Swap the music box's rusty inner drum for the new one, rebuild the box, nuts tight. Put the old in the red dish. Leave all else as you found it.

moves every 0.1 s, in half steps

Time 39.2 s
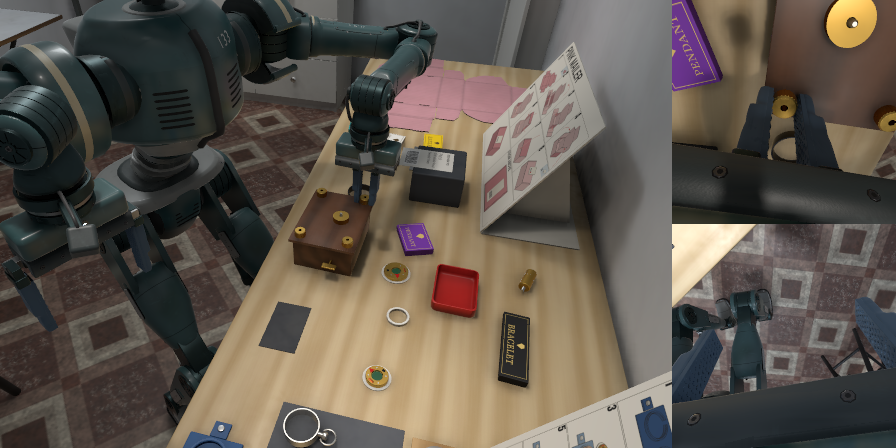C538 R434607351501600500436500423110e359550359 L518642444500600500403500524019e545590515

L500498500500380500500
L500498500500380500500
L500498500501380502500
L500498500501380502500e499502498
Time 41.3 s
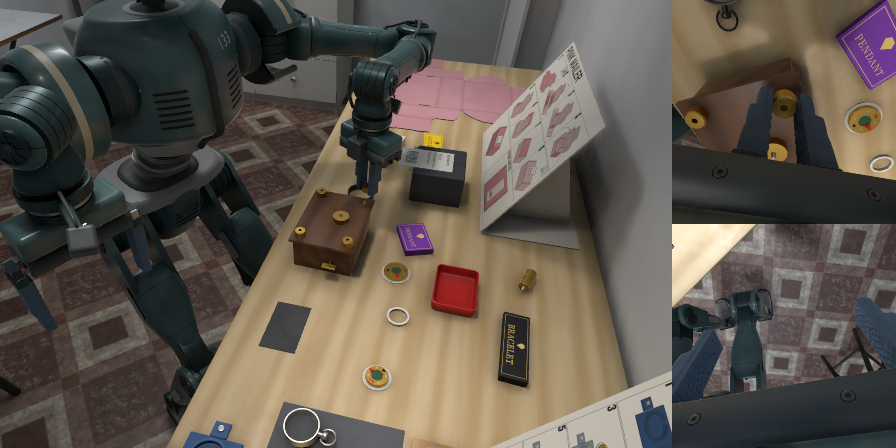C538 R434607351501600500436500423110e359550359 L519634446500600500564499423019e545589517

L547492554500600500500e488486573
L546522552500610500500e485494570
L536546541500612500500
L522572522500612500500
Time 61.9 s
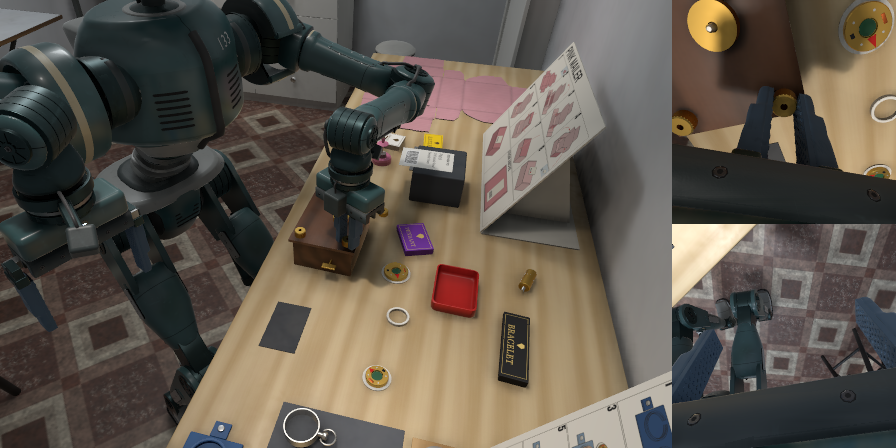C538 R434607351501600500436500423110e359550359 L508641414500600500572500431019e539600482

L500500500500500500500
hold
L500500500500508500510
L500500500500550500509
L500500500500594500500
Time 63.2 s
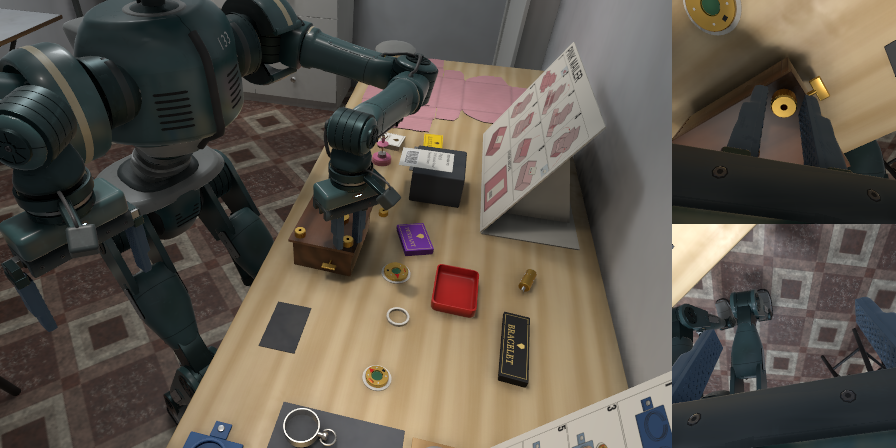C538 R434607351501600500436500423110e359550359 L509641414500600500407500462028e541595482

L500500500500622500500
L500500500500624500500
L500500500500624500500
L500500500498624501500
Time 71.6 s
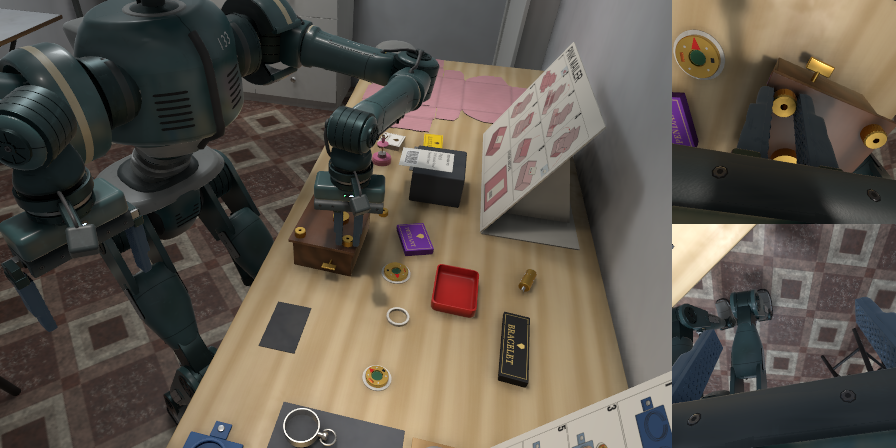C538 R434607351501600500436500423110e359550359 L509641414500600500400500499019e541593482

L500500500500380500500
L500500500500380500500
L500500500500380500500
L500500500500380500500
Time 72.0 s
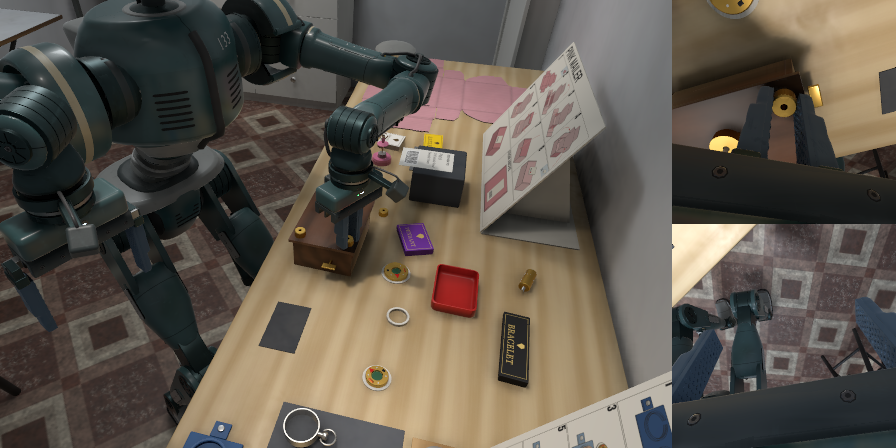C538 R434607351501600500436500423110e359550359 L509641414500600500435500424019e541595482

L500500500500380500500
L500500500500382500500
L500500500500380500500
L500498500501380502500
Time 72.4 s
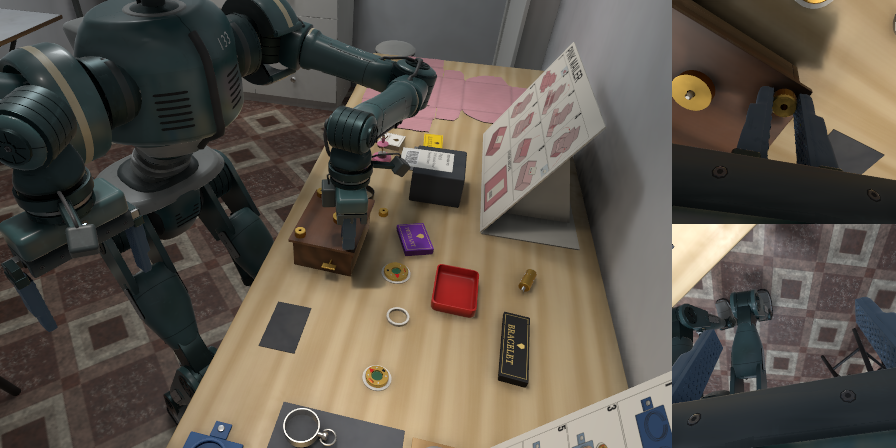C538 R434607351501600500436500423110e359550359 L509641414500600500516500401019e540597482

L500496500501378502500
L500498500500386500500
L500498500500426500500
hold
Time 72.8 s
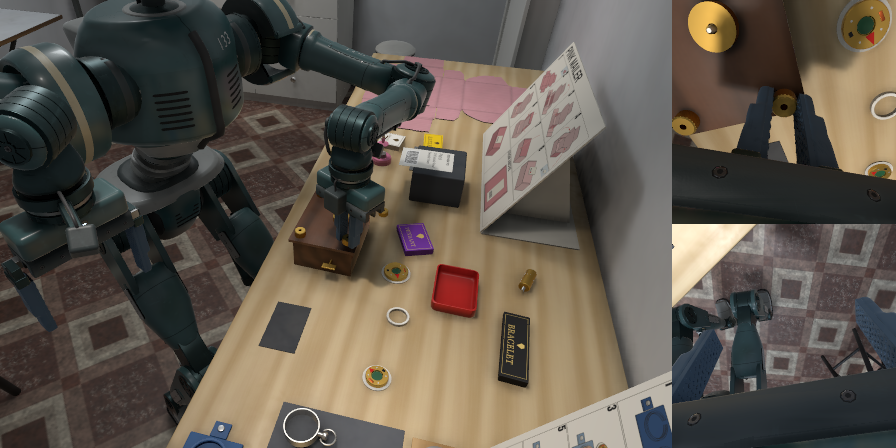C538 R434607351501600500436500423110e359550359 L509640414500600500572500431019e540599482

L500500500
L500500500500500500500
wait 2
L500490500
L501480497500504500500
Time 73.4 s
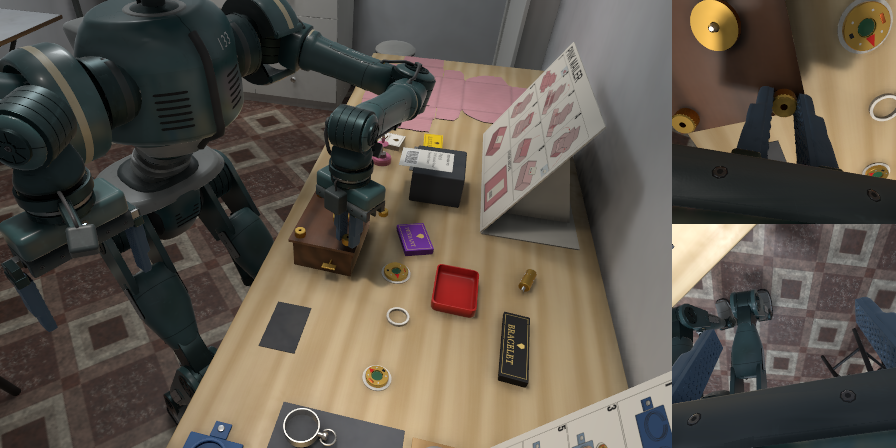C538 R434607351501600500436500423110e359550359 L509640414500600500572500431019e540599482

L503466489500526500500e502466487
L507458477500554500500e502446480
L514468451500582500500
L519490429500600500500
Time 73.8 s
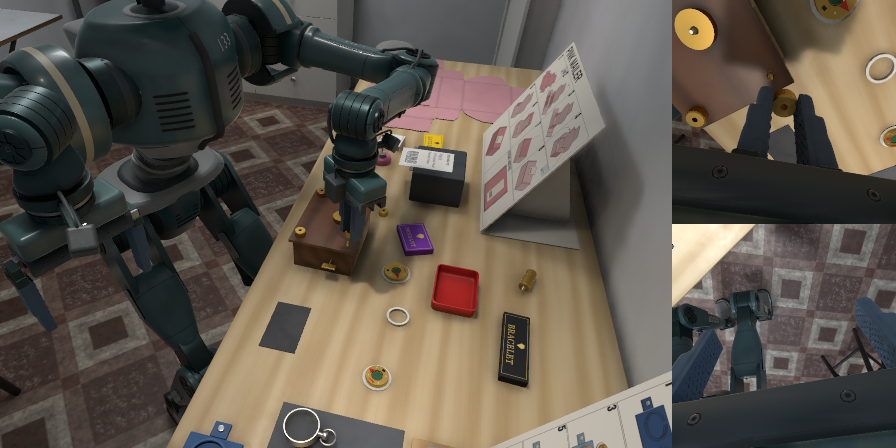C538 R434607351501600500436500423110e359550359 L510633409500600500544500410019e539591477

L520522431499610498500
L518546444497612499500
L511572469497612499500
L506588486498608501500
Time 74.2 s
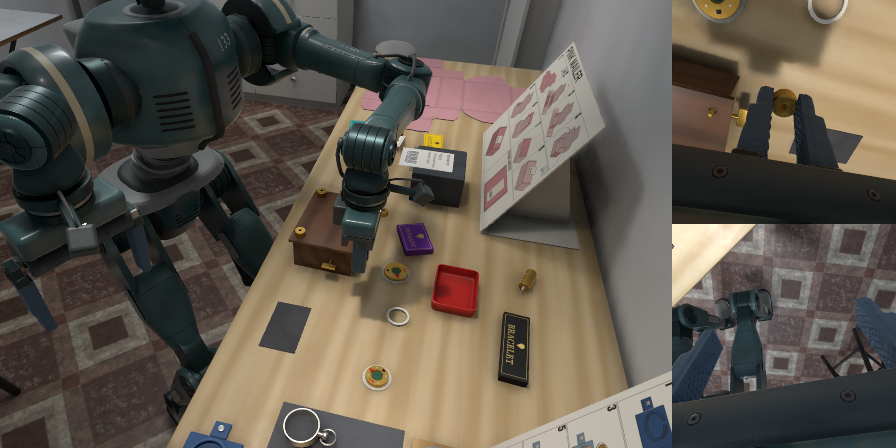C538 R434607351501600500436500423110e359550360 L513641397500600500468500405019e535592469

L501586497500594500500
L500570500500574500500
L500554500497542499500
L500542500498516501500
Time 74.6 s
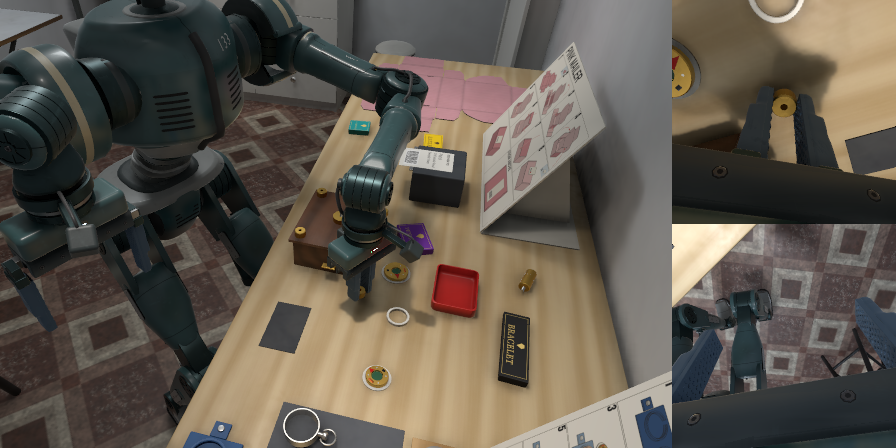C538 R434607351501600500436500423110e359550359 L513656397500600500424500435019e534599469

L501524502
hold
hold
hold
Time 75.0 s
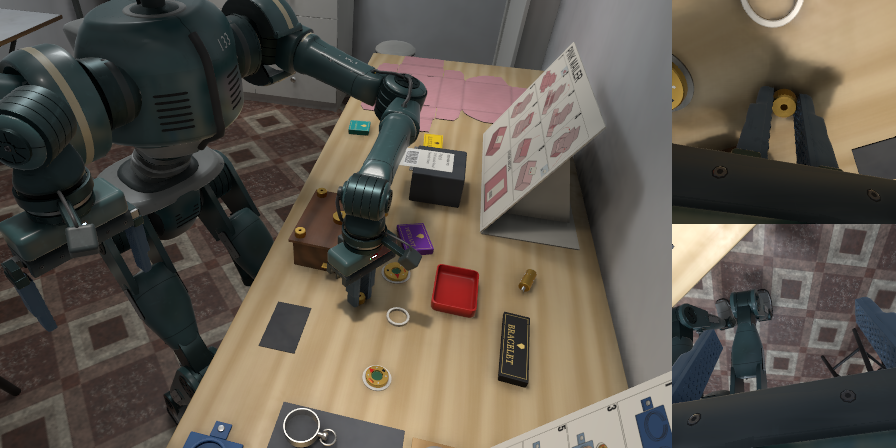C538 R434607351501600500436500423110e359550359 L514659397500600500423500436019e534600470

L500500500502500499510
hold
hold
hold
L500496500
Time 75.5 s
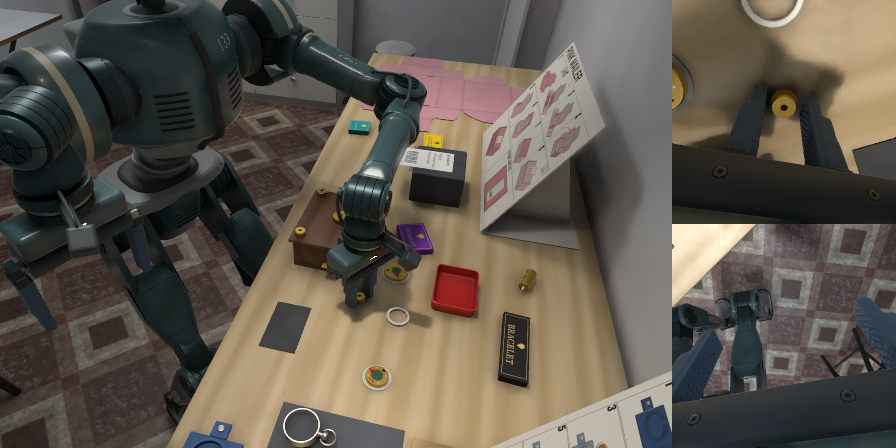C538 R434607351501600500436500423110e359550359 L514659397500600500423500436029e534600469

L500486500
L498470501
L498444501498502501500
L501420502498506501500
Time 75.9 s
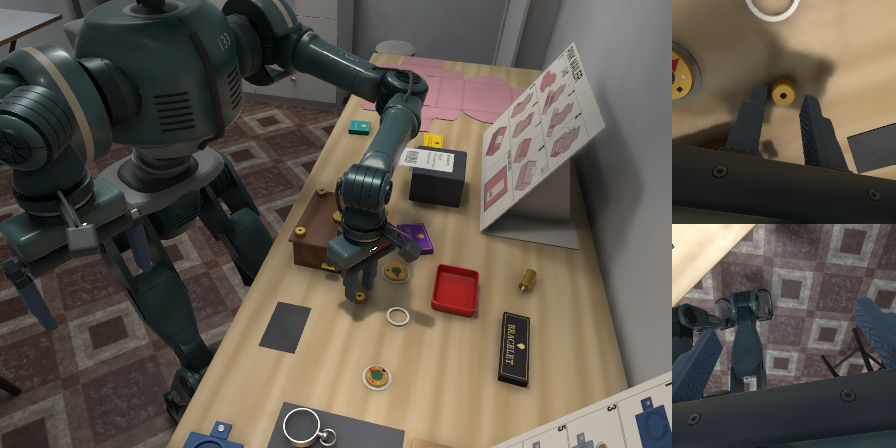C538 R434607351501600500436500423110e359550359 L513653397500600500423500436029e535597470

L502404506500510500500
L505404515502512499500
L514426544500514500500
L525456572500514500500
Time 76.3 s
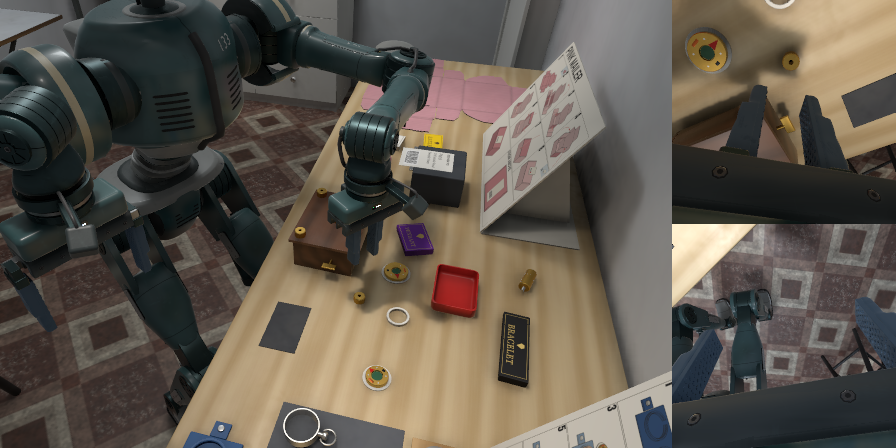C538 R434607351501600500436500423110e359550359 L515634401500600500418500443029e538588473

L532480593500514500500
L533490601503514501500
L534496605503514501500
L536498606500514500500
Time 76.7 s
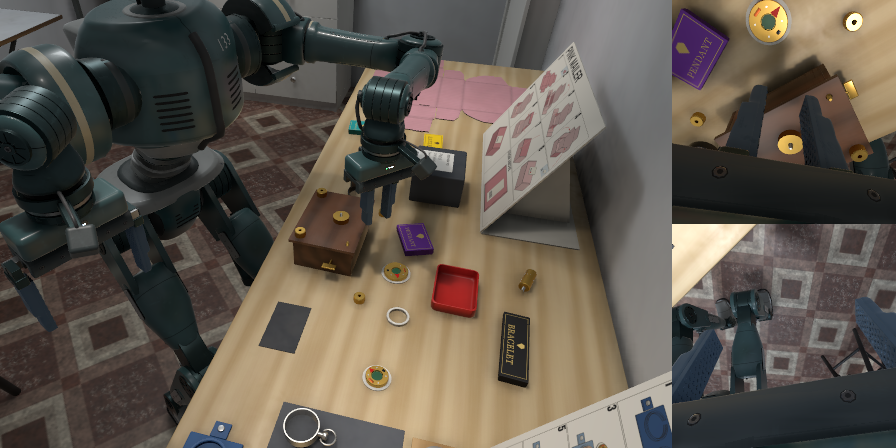C538 R434607351501600500436500423110e359550359 L522631421500600500412500452029e544587493

L536498606500512500500
L536496606502512499500
L536496604503514501500
L534496605501514502500
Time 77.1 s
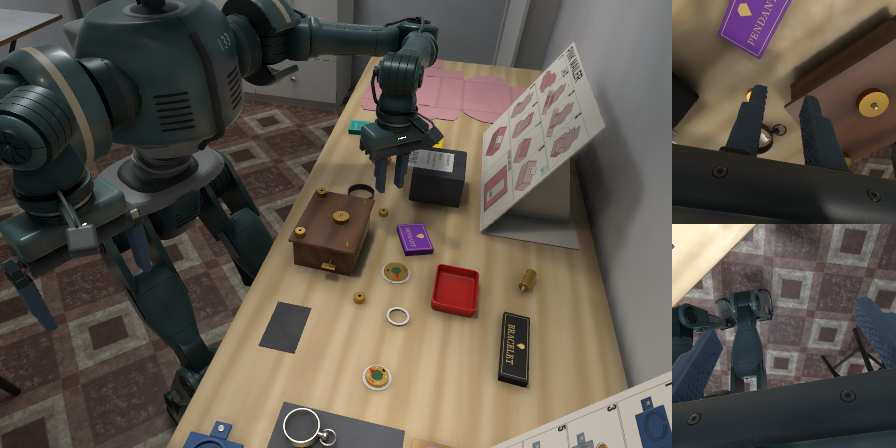C538 R434607351501600500436500423110e359550359 L529630440501600500409500459029e545587516

L534496605500514500500
L536496604502512499500
L536496604502512499500
L536496604500514500500
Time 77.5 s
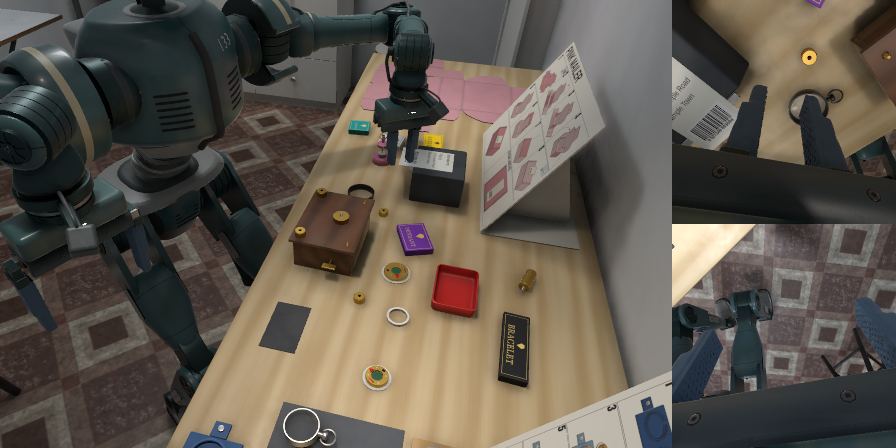C538 R434607351501600500436500423110e359550359 L537629465500600500405500469029e539586540

L534496598500514500500
L530496587500512500500
L523498564500512500500
L513498542502510499500
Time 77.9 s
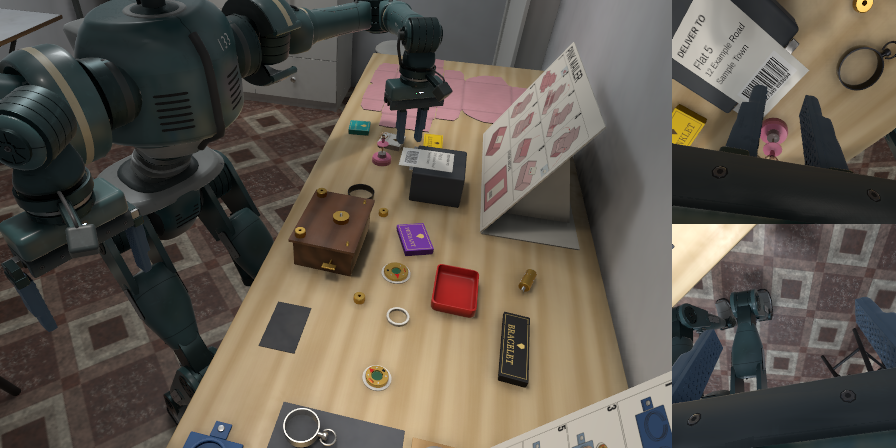C538 R434607351501600500436500423110e359550359 L543629483500600499402500478029e528584557

L506500519
L502500506
hold
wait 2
R500500500500502500500
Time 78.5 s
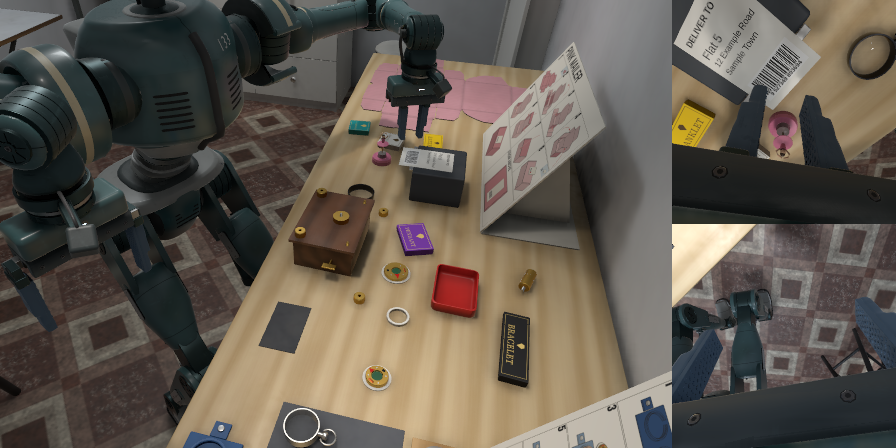C538 R434607351501600500436500423110e359550359 L544629486500600500402500480029e527584559

R497502499502506499500
R497502497501512497500
R497502497501516497500
R494504496503520497500
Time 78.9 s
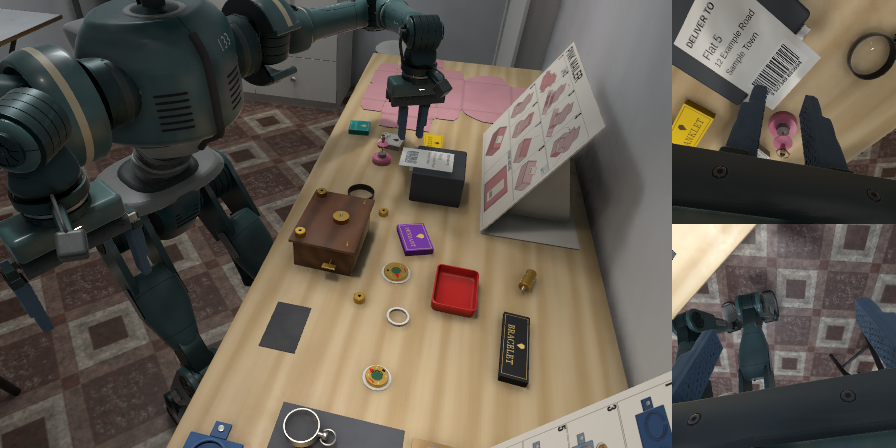C538 R433607351502600501430502428110e358551360 L544629485500600500402501480029e527584559

R494506496503524497500
R494506494505528496500
R492506496505534496500
R492508494507538496500
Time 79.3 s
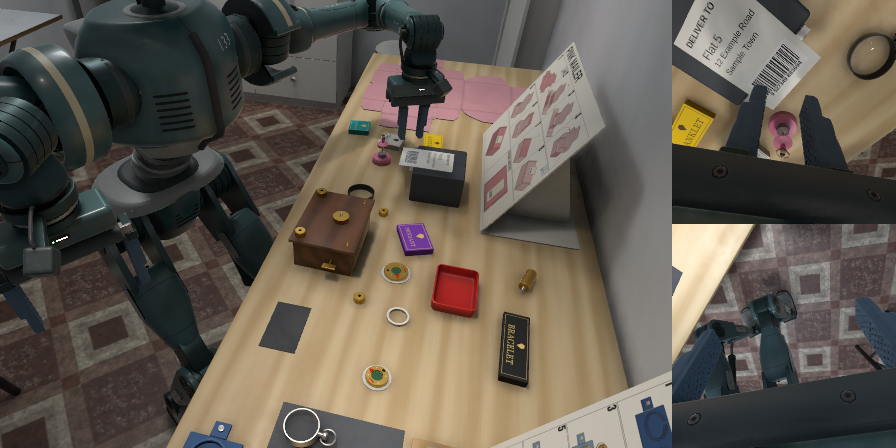C538 R432609350505600504417506444110e355555360 L544629485500600500402500480029e527584559

R494510496509540495500
R494512496509544495500
R495514497511548494500
R497514499513550496500
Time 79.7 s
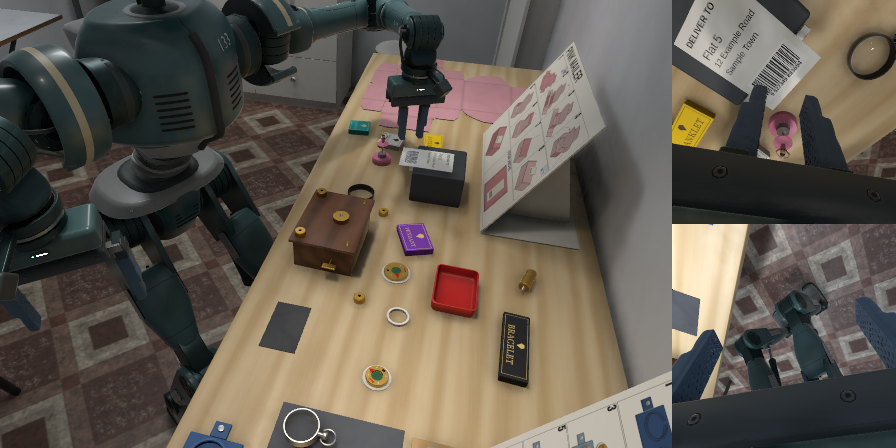C538 R430611349511599508404512474110e351562359 L544629485500600500402500480029e527584559

R499516498516552497500
R503518501516554497500e490546495
R505520503518556496500e492554494
R508522506521558500500e494554494
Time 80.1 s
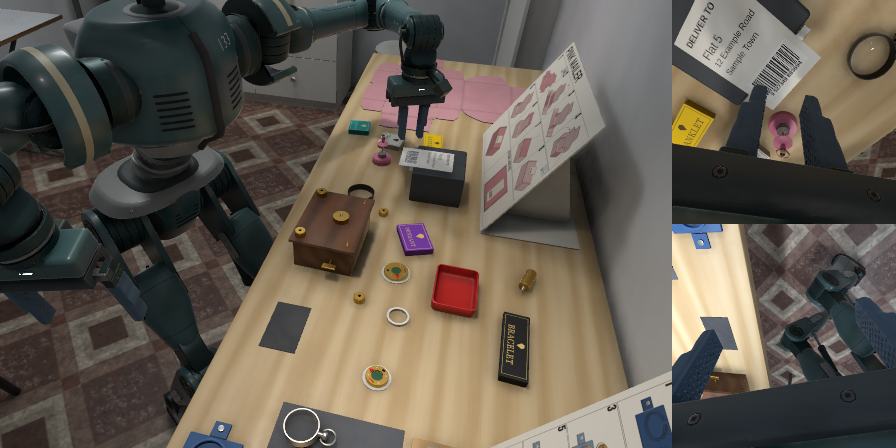C538 R431615349518597514402516514110e349571359 L544629485500600500402501480029e527584559

R513522508523558501500e499554492
R518522511526558502500e503556491
R523522514526558502500e506556494
R526524517529558505500e511556490
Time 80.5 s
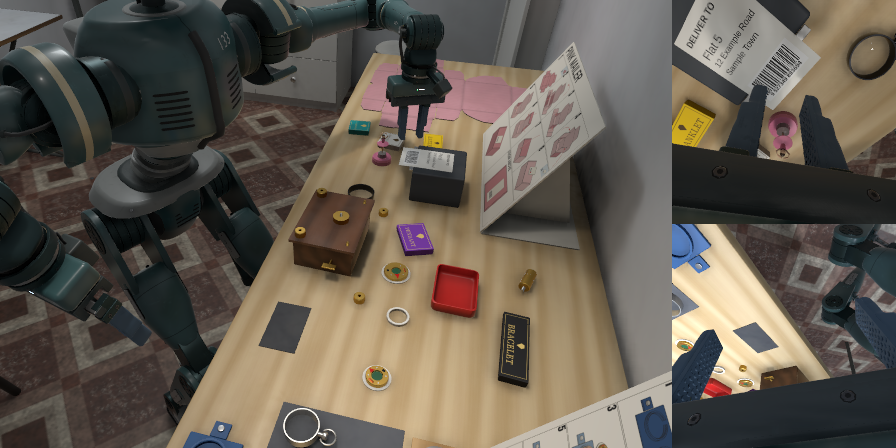C538 R434620351525594523417508555110e349582357 L544629485501600500402501480029e527583559

R533522523530558507500e520558489
R540518525530556509500e529556486
R541520529531554513500e533552485
R546516531532554515500e535546485
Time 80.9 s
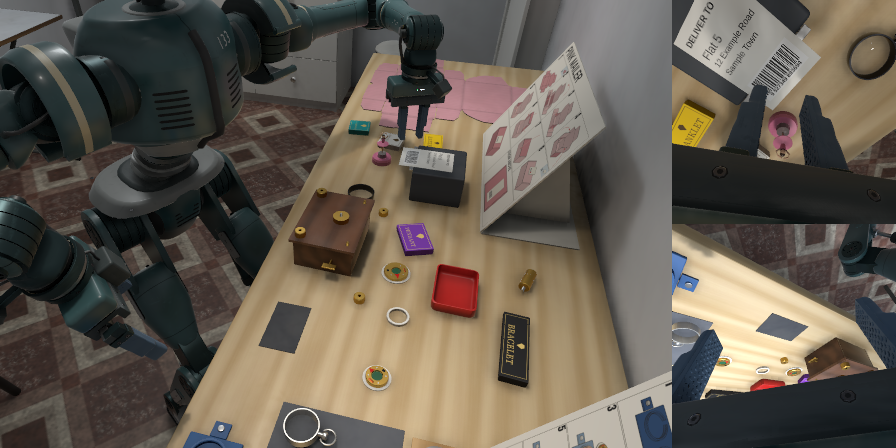C538 R442624356530590533445488583110e355594354 L544629486501600500402501480029e527583559

R549512535533552517500e541544485
R552508538531550519500e549544484
R553508542531548524500e556540484
R555506547529546526500e562536484
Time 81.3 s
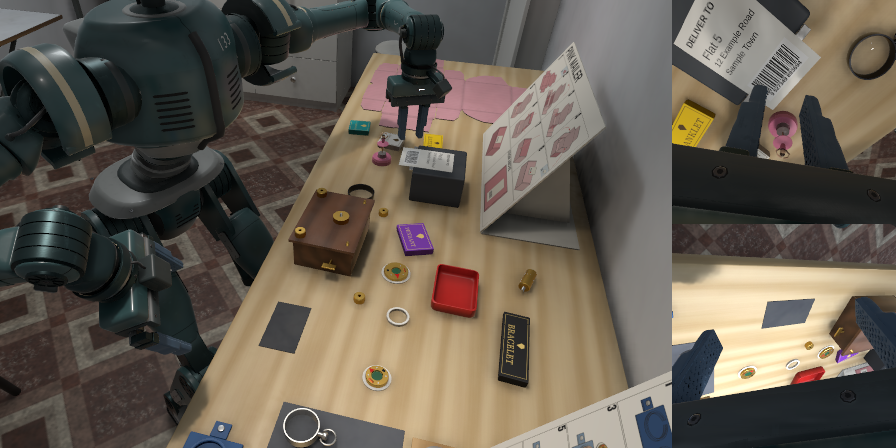C538 R453626364531585542481462591110e365603351 L544629485501600500402501480029e527584559

R554502550528544527500e563528486
R553498552526542527500e565526487
R553496554522540531500e569516486
R552494557519540532500e572510487
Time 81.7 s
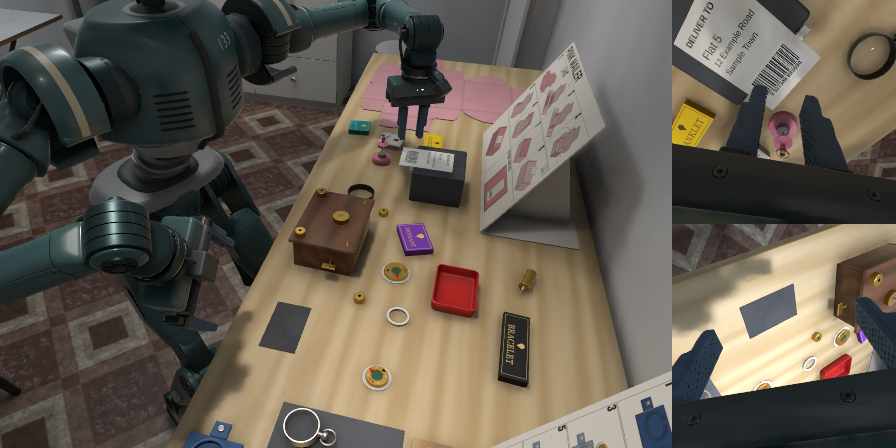C538 R464626375527583549517446582110e379608348 L544629485501600500402501480029e527584559

R550492557515538533500e574502489
R544492559513536534500e575498493
R542490558509536535500e578492494
R537490557505536534500e577486496
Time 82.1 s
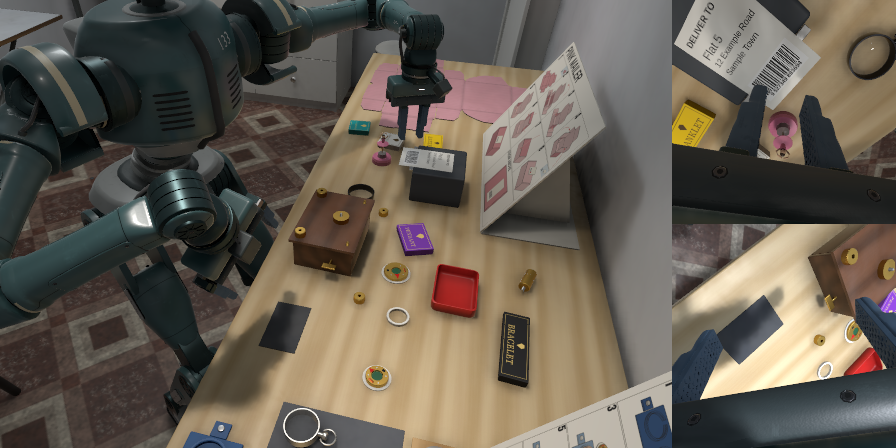C538 R474625388520584550551447568110e395608346 L544629485501600500402501480029e527583559

R535492556500536534500e573482498
R530492555497536530500e570478501
R525492553495536529500e566476504
R522494550492536528500e565472506
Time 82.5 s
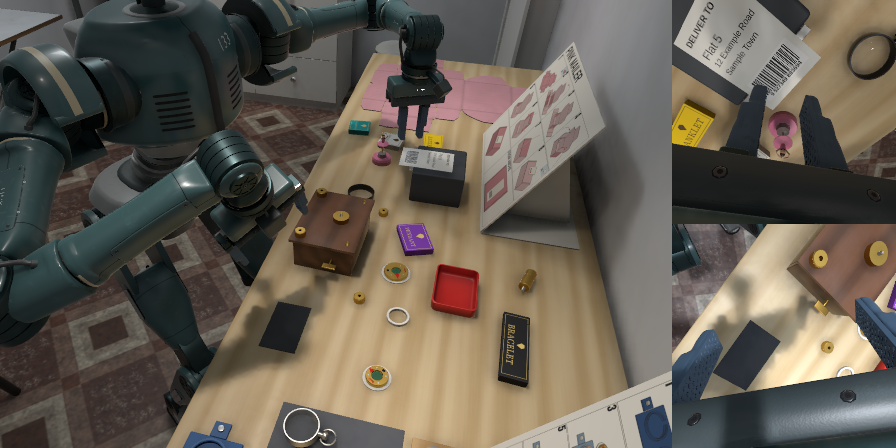C538 R480623398513588546574461554110e410603346 L544629485500600500402501480029e527584559

R519496546490536526500e564468509
R518498543489536525500e561468512
R515498539486534523500e559464515
R512498536485534519500e553462514
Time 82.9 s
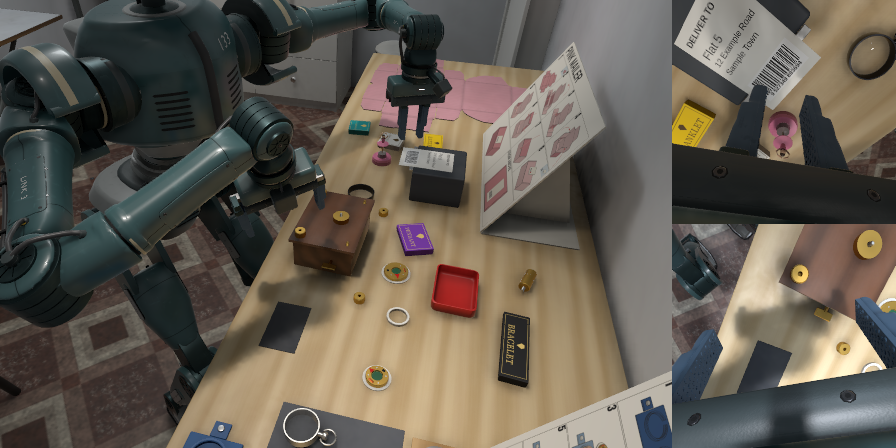C538 R484622408506593537591480535110e423596349 L544629485501600500402501480029e527583559

R509500533484534516500e544462513
R507502529483532514500e543462516
R508502525483530512500e542464518
R507502521482530510500e537466517
